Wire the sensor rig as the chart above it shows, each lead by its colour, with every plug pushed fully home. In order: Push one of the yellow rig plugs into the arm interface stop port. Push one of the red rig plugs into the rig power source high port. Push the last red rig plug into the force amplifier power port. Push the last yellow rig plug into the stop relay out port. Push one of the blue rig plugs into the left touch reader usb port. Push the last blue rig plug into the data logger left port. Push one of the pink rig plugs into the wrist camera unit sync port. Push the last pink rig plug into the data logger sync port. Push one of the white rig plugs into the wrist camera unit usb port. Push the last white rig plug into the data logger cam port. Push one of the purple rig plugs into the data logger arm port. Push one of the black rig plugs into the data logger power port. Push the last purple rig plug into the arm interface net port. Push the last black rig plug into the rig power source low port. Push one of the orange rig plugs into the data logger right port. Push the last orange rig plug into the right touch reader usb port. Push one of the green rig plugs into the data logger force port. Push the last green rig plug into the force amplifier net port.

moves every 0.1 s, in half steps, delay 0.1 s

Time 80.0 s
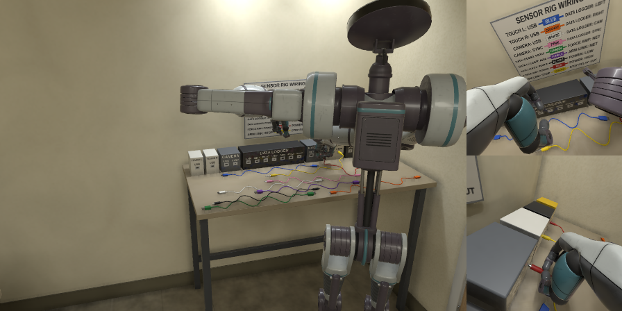C521 R625698739494597522597500524000t524547634i528566636m509556579e689637647 L564654705524597510539500408011t524464634i526419635m508446593e461585619

Rt502509496i502492495
Rt502510495i502490494
R497496503t502511494i502489493
R497492503t502512494
R497490503e500488506
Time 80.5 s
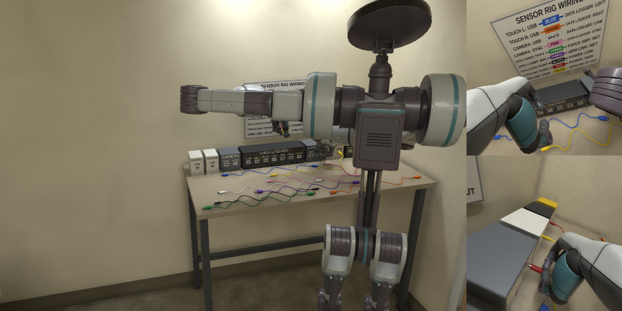C521 R625697739494597522597500524000t524547634i529567636m509556579e689637647 L564654705524597510539500408011t524464634i526419635m508446593e461585619

R496490505t501512493e499480510
R495494509e498478511
R494498510e495478512
R494498513e494478510
R491496516e492476512
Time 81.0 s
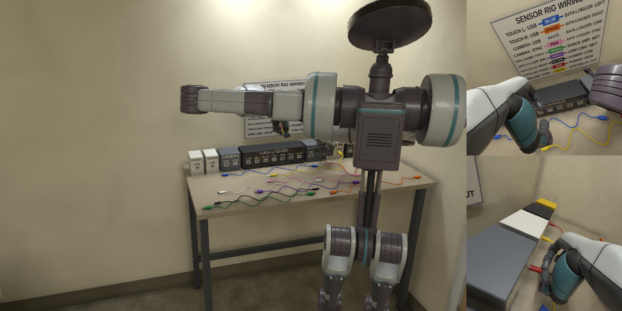C521 R625696739495597522597500523000t524548634i530567636m509556579e690633649 L565654705524597510539500408011t524464634i526419635m508446593e461585619

R491498519e490476512
R490498521e490478512
R492496522502500501500e489484509
hold
hold
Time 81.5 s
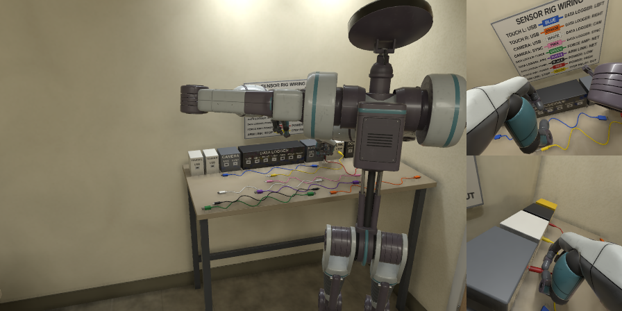C521 R625696740494597522597500523000t523548634i530567636m509556579e690629651 L565653705524597510539500408011t524464634i526419635m508446593e461584619

hold
R490500515
R488502511
R488502508
R489504506
R489502506
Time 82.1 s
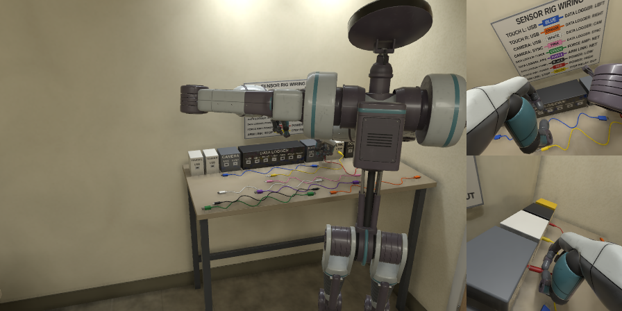C521 R625696740494597523597501523000t524548634i530568636m509556579e690629650 L565653705524597510539500408011t524464634i526419635m508446593e461584619

R488502508
R489500509
R491500511
R492500512
R491500513
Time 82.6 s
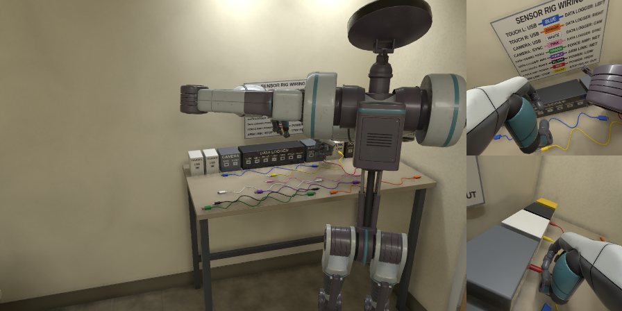C521 R624696740494597522597501523000t524548633i530568636m509556579e689629651 L564654705524597510539500408011t524464634i526419635m508446593e461585619

hold
R491498513
hold
hold
R492498509t502509495i500489494m500500501 L475502495
R492498506t501501497i499497496m500499506 L452502485
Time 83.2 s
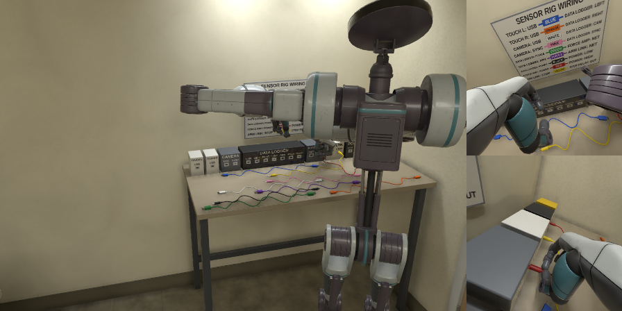C521 R624696740494597522597501523000t524548633i530568636m509556579e689629651 L564653705524597510539500408011t524464634i526419635m508446593e461585619

R493498502t501492500i499508499m500499511 L427504474
Rt501489501i498512500m500501509 L417502468
R497498500t500489501i497513500m500500508 L408500463
R500500500i498510500m500500505 L408500460
Ri499503500 L414500462
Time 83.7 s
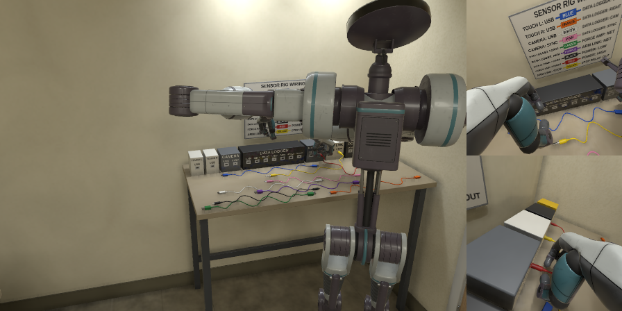C521 R623696740494597523597501523009t524538633i526580635m509555591e689629651 L544654697524597510539500408011t524464634i526419635m508446593e454581598

R501500498i500499500 L420498468e487488399
R500494500 L431500473
R500488500i500498500 L443500477
R497474497 L466500487
R495464490498498499500
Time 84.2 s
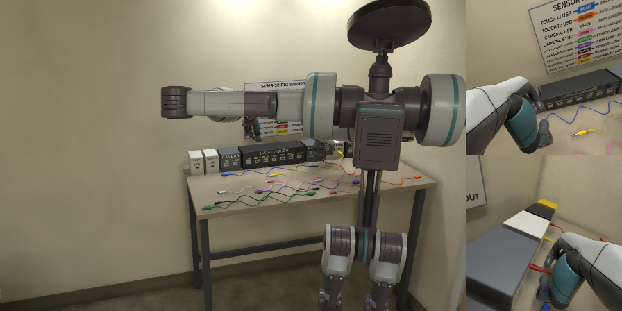C521 R623695740494597522597501523011t524536633i526580635m509555593e689629651 L527654690524597510539500408011t524464634i526419635m508446593e451577574

R488466474500488500500e526484504
R481478457500478500500e541488498
R471488441500468500500e546496492 L500500500
R463492436500464500500e542500491
R458494445500462500500e532496493
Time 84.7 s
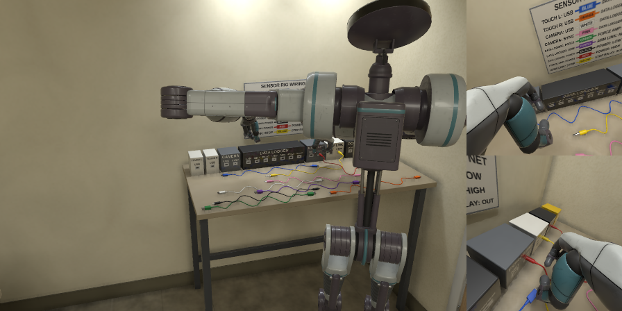C521 R618688730490597522592500540011t524536633i526580635m509555593e696627650 L526654690524597510539500408011t524464634i526419635m508446593e451577572

R453496460499462502500e521492497
R450492478499462502500e511488502
R448494487499462502500e505486504
R445494490500462503500e503486505
R445488490502460501500
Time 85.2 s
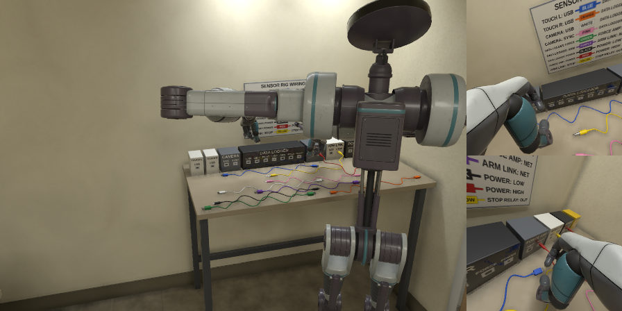C521 R605687721484597517573500568011t524536633i526580635m509555593e701625650 L526654690524597510539500408011t524464634i526419635m508446593e451577572

R448492487502460501500
R448494487500462503500
R448496487500462503500
R448500484500462503500e502488504
R449504483500462503500e502488504
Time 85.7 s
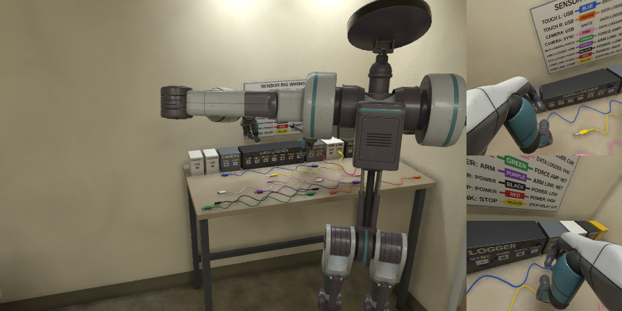C521 R591686718479597511545500589011t524536633i526580635m509555593e701622651 L526654690524597510539500408011t524464634i526419635m508446593e451577572

R449506480500462503500e500492503
R449506477500462503500e499496502
R449506477500462503500e499496502
R450508478500462503500e496496502
R450512478500462503500e493498502
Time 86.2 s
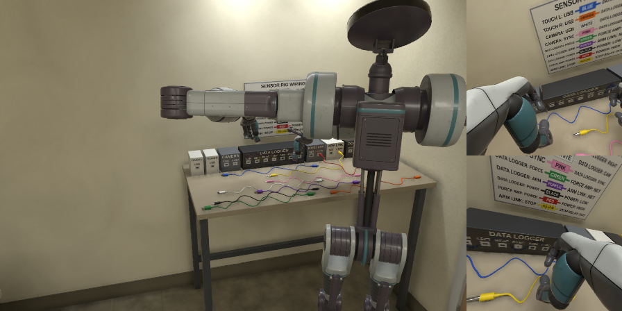C521 R578688711476597503513500599011t524536633i526580635m509555593e700619652 L526654690524597510539500408011t524464634i526419635m508446593e451577572

R452520480500462503500e492500501
R451530477500462503500e489506501
R457534476500466503500e487508500
R464532480500472503500
R473526485500478503500
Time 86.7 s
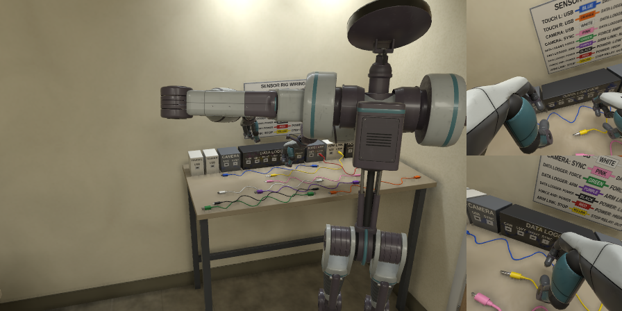C521 R566694705475597495480500598011t524536633i526580635m509555593e696620653 L526654690524597510539500408011t524464634i526419635m508446593e451577572

R478522489499484502500
R487512494499492502500
hold
hold
hold
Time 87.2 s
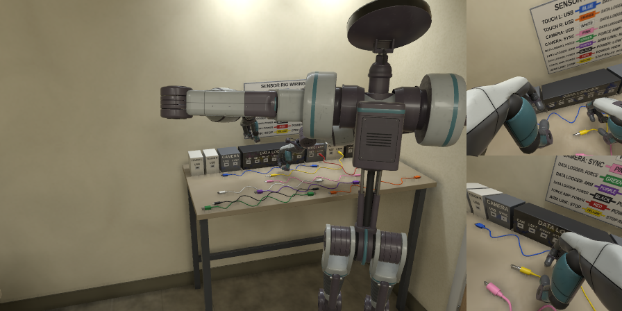C521 R562698703475597492471500596011t524536633i526580635m509555593e694621653 L526654690524597510539500408011t524464634i526419635m508446593e451577572

Re504514495
Re504546483
R498502499e505570470
Re502578464
Re499578462
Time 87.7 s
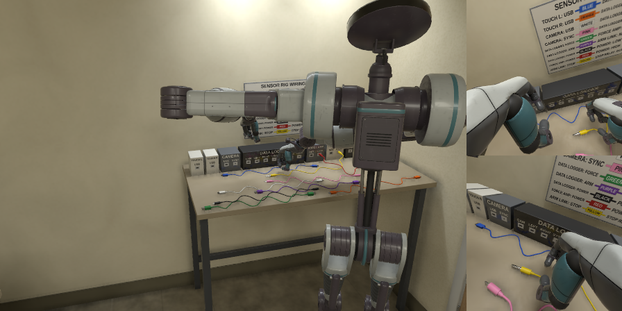C521 R562698703475596492471500596011t524536633i526580635m509555593e695629650 L526654690524597510539500408011t524464634i526419635m508446593e451577572

R501504498e494578458
Re490576457
Re483572456
R497504497501498498500e478572455
Re474568454
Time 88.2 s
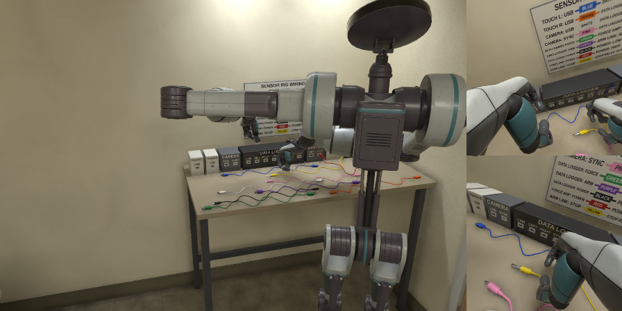C521 R562698703475596492471501596011t524536633i526580635m509555593e693648639 L526654690524597510539500408011t524464634i526419635m508446593e451577572

Re471568451
Re468566449
R498500499e462562449
Re459556449
R498502499e456554447
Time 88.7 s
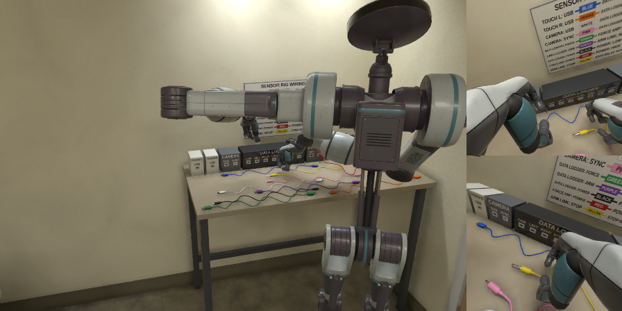C521 R562697703475596492471500596011t524536633i526580635m509555593e685665627 L526654690524597510539500408011t524464634i526419635m508446593e451577572

Re451550447
Re446546446
R497500497e444542446
Re441538446
Re438534446
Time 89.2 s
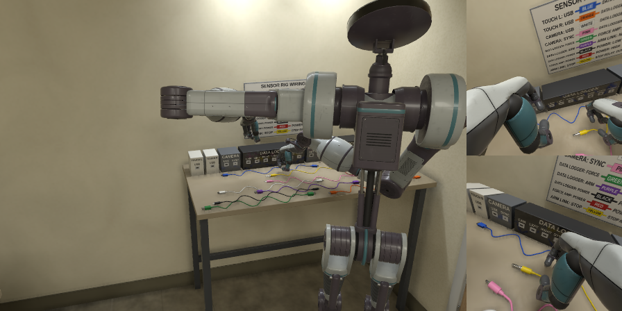C521 R562697703475596492471501596011t524536633i526580635m509555593e672677613 L526654690524597510539500408011t524464634i526419635m508446593e451577572

Re438528449
R497500500
hold
hold
Re497504495
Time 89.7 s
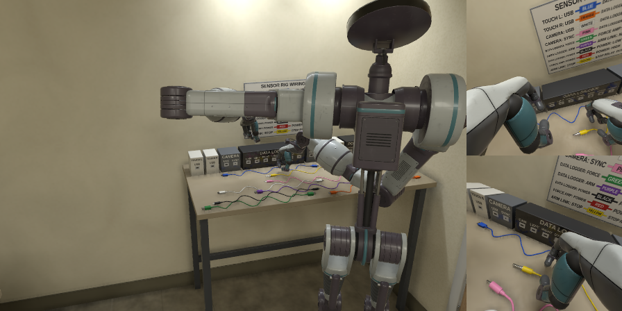C521 R562698703475597492471500596011t524536633i526580635m509555593e661683604 L526654690524597510539500408011t524464634i526419635m508446593e451577572

hold
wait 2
R500500500
hold
hold
R486510498e508494509
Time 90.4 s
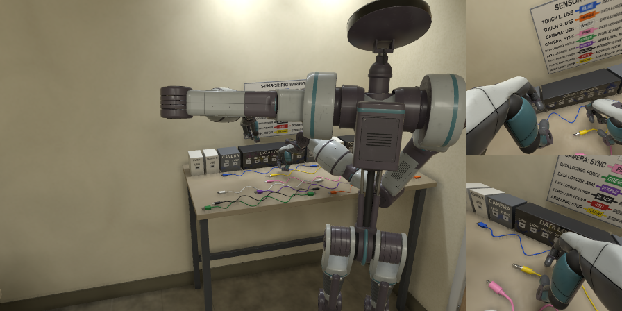C521 R562698703475597492471500596011t524536633i526580635m509555593e660683604 L526654690524597510539500408011t524464634i526419635m508446593e451577572

R473522495e516490519
R471534494e523488522
R478542495502502501500e526488519
R489538498e524490515
R497528500e521492513
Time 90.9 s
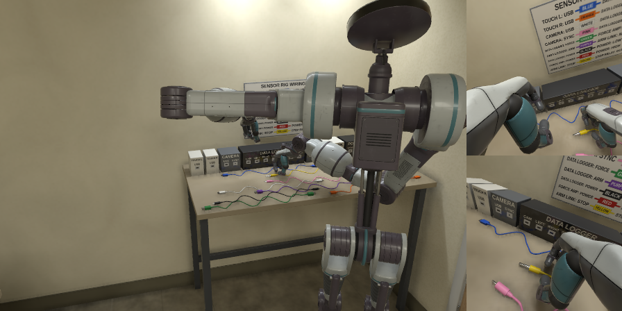C521 R557704702475597493472500596011t524536633i526580635m509555593e664681608 L526654690524597510539500408011t524464634i526419635m508446593e451577572

R501516498
hold
Rt500500501
hold
Ri500499500
R500502500t500503501i501495500e506496508
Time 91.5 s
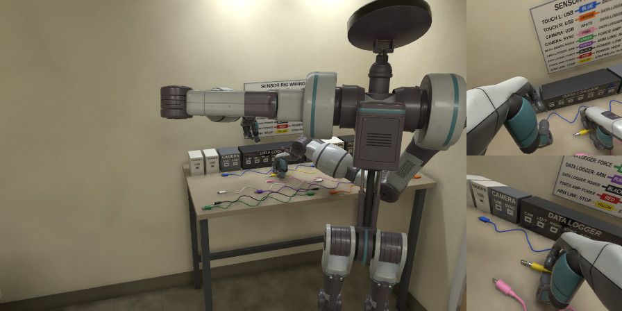C521 R556707702474596493472499596010t524537632i526580635m509555593e667680609 L526654690524597510539500408011t524464634i526419635m508446593e451577572

R500500500e511492515
Rt500503501i500495501
R500500500t500503500i500495500
Ri501495500
Rt500503500i501495500
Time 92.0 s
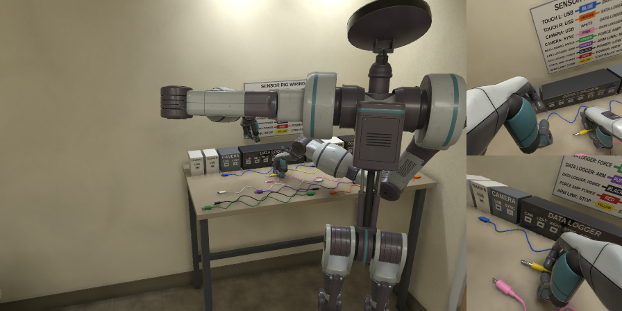C521 R556707702475597493472499596002t524541633i527572636m509555593e668679611 L526654690524597510539500408011t524464634i526419635m508446593e451577572

Rt500503500i501495500
Rt500504500i500495500
Rt500504500
Rt500499500i500499500
Rt500504498i501495497m500499499
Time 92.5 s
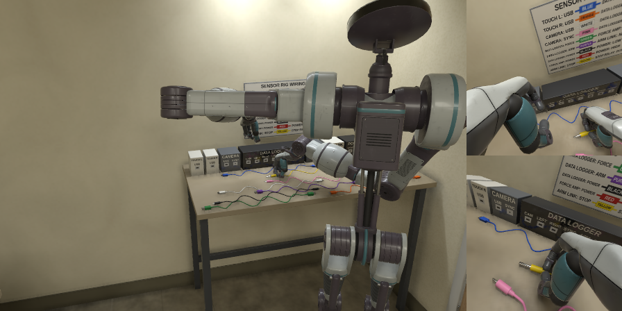C521 R556707702475596493472499596000t524545633i527567636m509555593e668679611 L526654690524597510539500408011t524464634i526419635m508446593e451577572

Rt501508496i502491495m500499496
Rt501512495i502489494
Rm500500496
Rm500500496
Ri502490494m500500496
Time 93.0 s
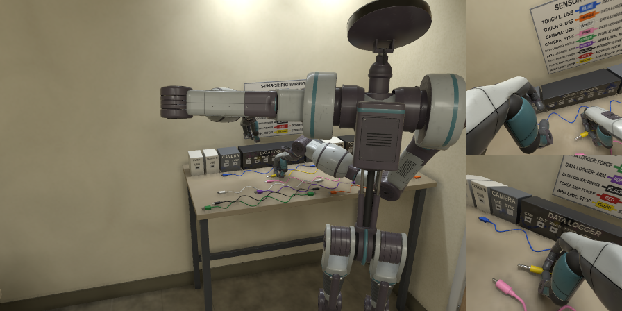C521 R556707702475596493472499596000t524546633i528565635m509554588e668679611 L526654690524597510539500408011t524464634i526419635m508446593e451577572

Rt502511495m500500496
Rm500500496
hold
R502498501m500500496
R503480503e516484522
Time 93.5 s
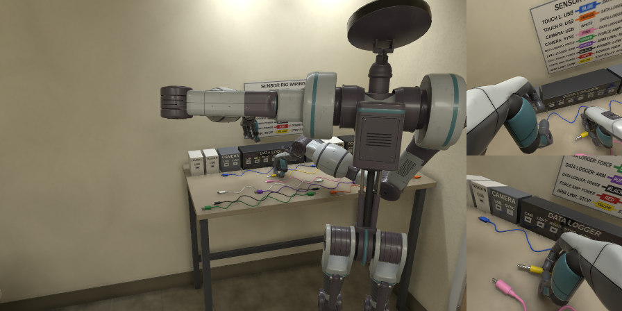C521 R556707702475596493472499596000t524546633i528565635m509554583e668679611 L526654690524597510539500408011t524464634i526419635m508446593e451577572

R507458504e534468543
R522434508500506500500m500501498e557448565
R536426510498510499500e574432577
R554414514498514499500e582420579
R568414519497516500500e572436554
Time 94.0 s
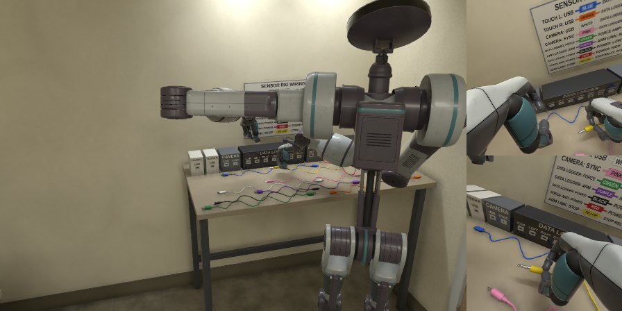C521 R561693703475597495477499597000t524546633i528565635m509555579e679670623 L526654690524597510539500408011t524464634i526419635m508446593e451577572

R587436522497524500500e562470519
R598460524497530500500e555494494
R607480526498534499500e554504483
R611488530500534500500e554504480
R613496528498532499500e555506479
